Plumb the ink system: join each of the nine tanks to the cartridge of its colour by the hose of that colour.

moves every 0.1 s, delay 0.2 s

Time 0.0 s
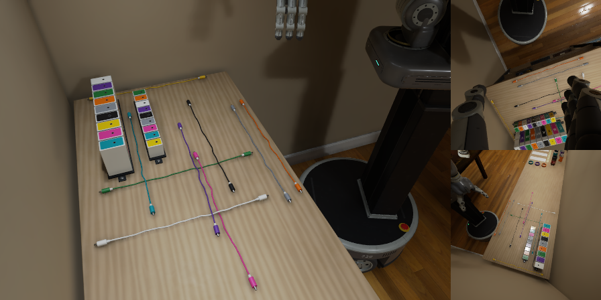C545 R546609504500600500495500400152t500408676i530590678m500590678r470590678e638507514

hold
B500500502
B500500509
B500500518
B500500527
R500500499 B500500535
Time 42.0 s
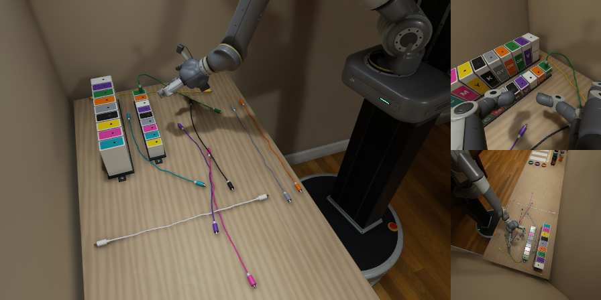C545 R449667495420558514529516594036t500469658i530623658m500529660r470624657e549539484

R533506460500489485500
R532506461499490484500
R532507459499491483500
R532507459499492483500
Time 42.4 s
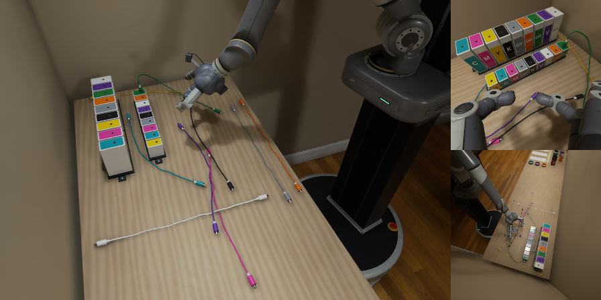C545 R464669478432573503516510598036t500469658i530623658m500529660r470624657e557531478

R532506459498492483500
R532506459498492483500
R532507460499491484500
R531507459500491485500
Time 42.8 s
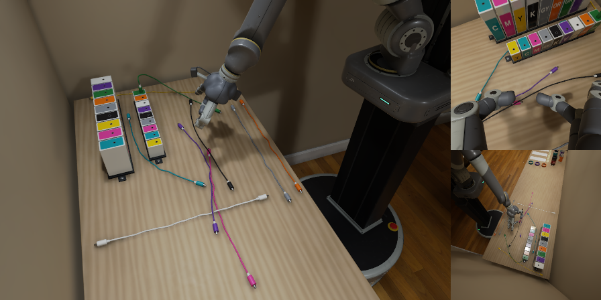C545 R479672460452587495505509599036t500469658i530623658m500529660r470624657e562527471

R531507459502490485500e502501478
R532507458503489485500e501503477
R532507459504488486500
R532508458505488488500
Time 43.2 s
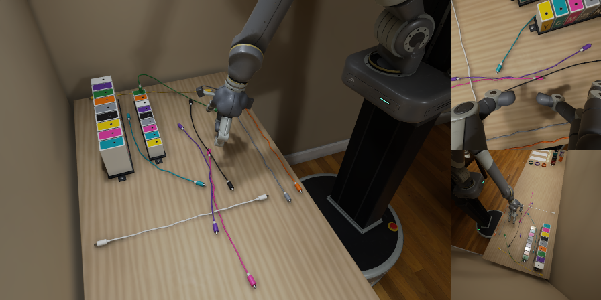C545 R492675444471595490496509600036t500469658i530623658m500529660r470624657e565526461

R532509458505488489500
R532510459505489489500
R530517462505490490500
R527524465505491492500
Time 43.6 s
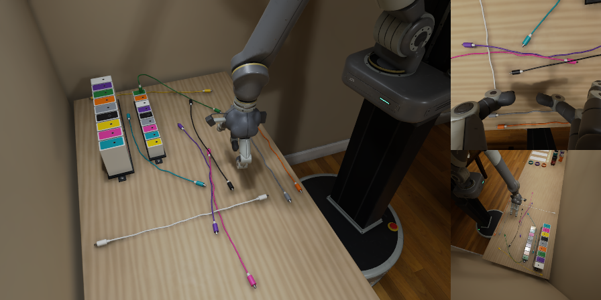C545 R510679424493600495477504597036t500469658i530623658m500529660r470624657e566529449

R522526472503494495500
R516525480502497498500
R510519488
R506513493
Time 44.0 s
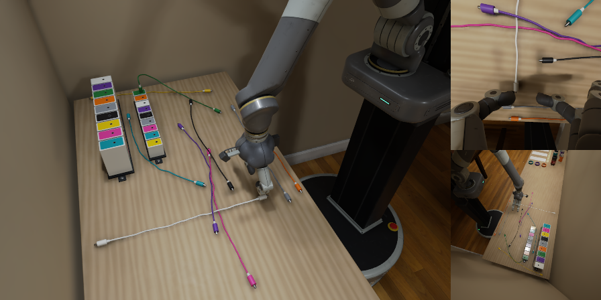C545 R522688409506600502465500594036t500469658i530623658m500529660r470624657e564536435

R503506497
R501501499
hold
hold
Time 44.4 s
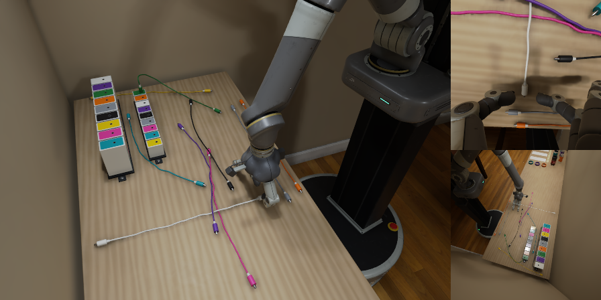C545 R525695405506600503464499593036t500469658i530623658m500529660r470624657e563540431

R500509500499501499500t500504500m500496500
R499517499m500495500
R499519499500501500500t500504500m500495500
R500515499t500503500m500495500
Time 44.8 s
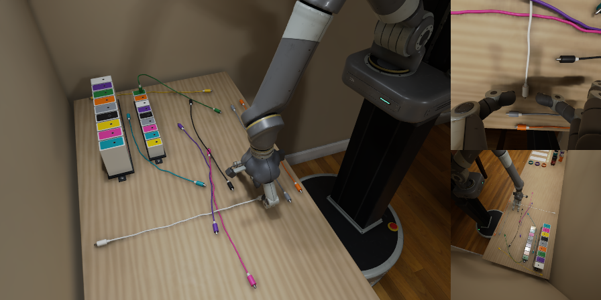C545 R525697405507600502465500594033t500471658i530623658m500527660r470624657e562541431

R500509500t500503500m500495500
R500505500t500503500m500495500
R500503500t500504500m500495500
Rt500504500m500495500
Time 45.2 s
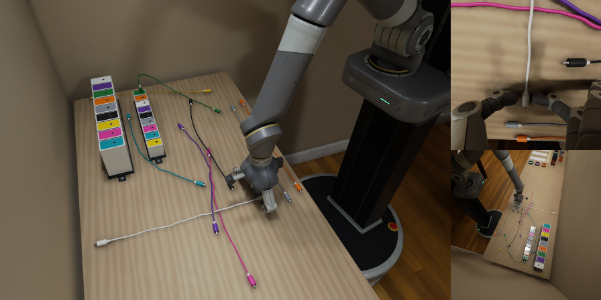C545 R525703405507600502466500594023t500474658i530623658m500521660r470624657e559546428

R500502501t500504500m500495500
Rt500504500m500495500
Rt500504500m500496500
Rt500504500m500496500
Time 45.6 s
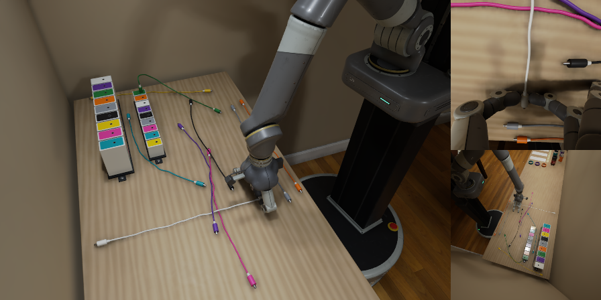C545 R525703404506600502466500594013t500478657i530623658m500515660r470624657e559546428

R500503501t500503498i500501499m500494497r500499501
R500502501t500510494i500498502m500481488r500495504
R501497501t500518489i500494505m500471479r500493506
R501489500t500519487i500491508m500470476r500492506
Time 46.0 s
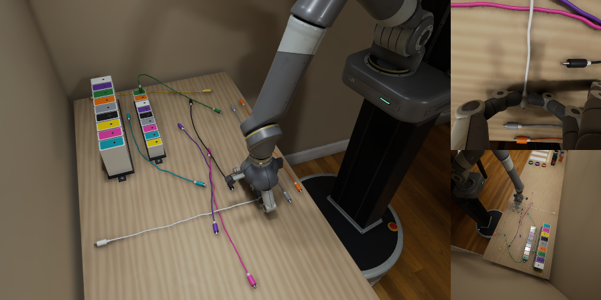C545 R525703405506600502466500594008t500481657i530623658m500512659r470624658e559546428

R500478500t500521487i500491507m500469476r500492506e507485509
R500472500i500492506m500469477r500492506e510481512
R500481500i500494504r500492505
Rr500492505
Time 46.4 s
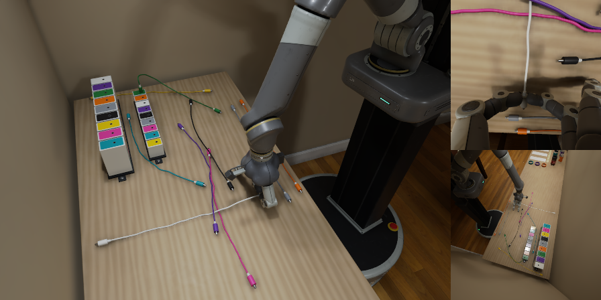C545 R525696405506600502466500594005t500482656i530613667m500510658r470614665e561543430

R500500500m500468476r500492505
Ri500502498r500492505
Rr500492504
hold
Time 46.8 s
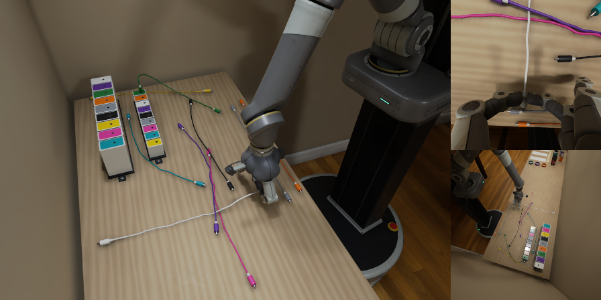C545 R525693405506600502466500594005t500482656i530604673m500510659r470604672e563540432

hold
R499482501r500496502
R498463504
R496454512500501501500
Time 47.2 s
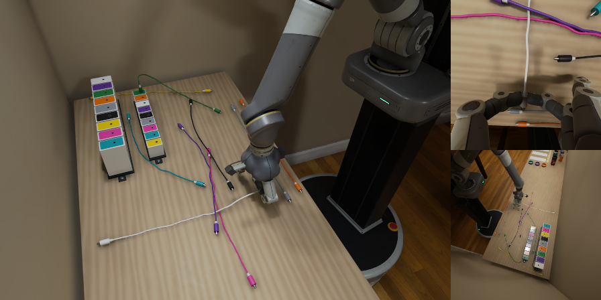C545 R525693405507600502466500594005t500482656i530602674m500510659r470597675e563540432

R493456522500503502500
R489461531499504503500
R486465537499505504500
R485470542499506505500
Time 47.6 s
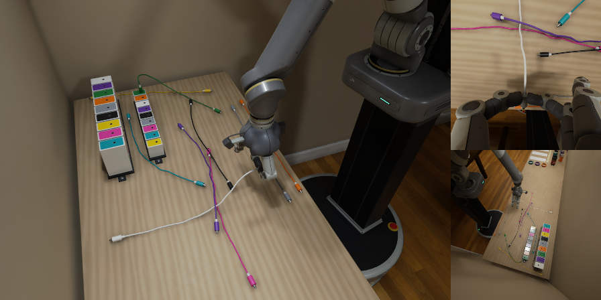C545 R523676410504600502468500595005t500482656i530602674m500510659r470594677e572528440

R484475544499507506500
R484477545499508507500
R484478545499508507500
R484478545499508507500
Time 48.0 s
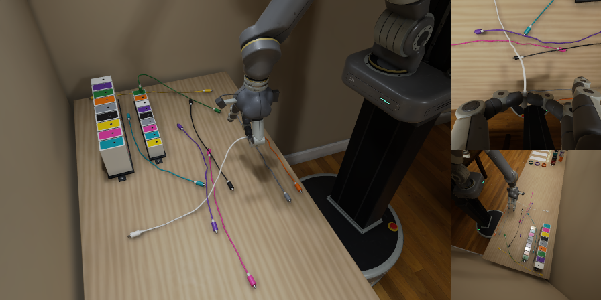C545 R516662428496600499476500597005t500482656i530602674m500510659r470594677e580519452

R484478545499509507500
R484478545500510508500
R484478545500511509500
R484478545500511509500
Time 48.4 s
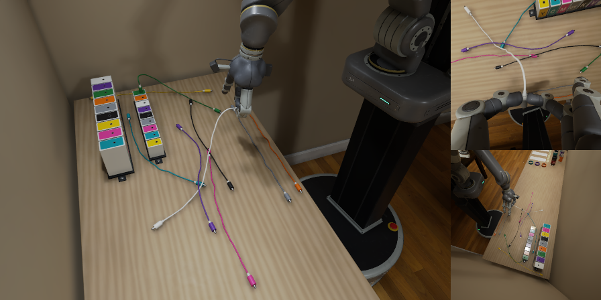C545 R509652448485599498489501599005t500482656i530602674m500510659r470594677e587514462

R484478545500512509500
R484478545500513510500
R484478545500513511500
R484480545500513511500
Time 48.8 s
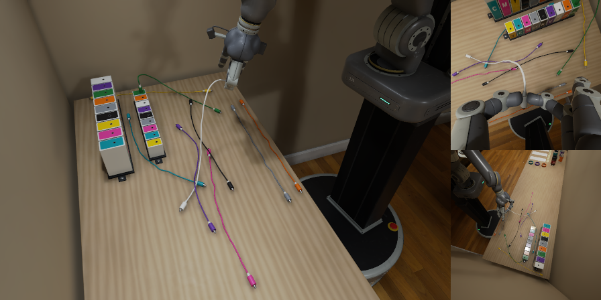C545 R500641470470595501509501600005t500482656i530602674m500510659r470594677e595511468

R483481545500514511500
R483482546501514512500
R483483546501514512500
R483485547501514513500
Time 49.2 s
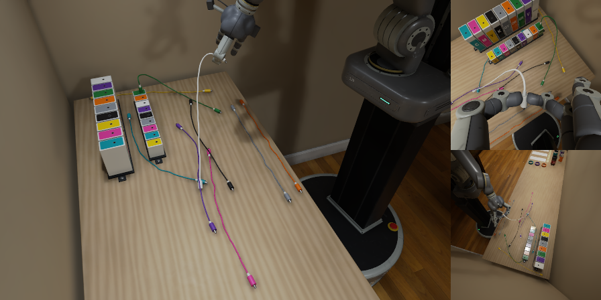C545 R492632490456589508529505596005t500482656i530602674m500510659r470594677e599509473

R482488548501513513500
R482490548501512513500
R483492546502511514500
R486495541502509512500
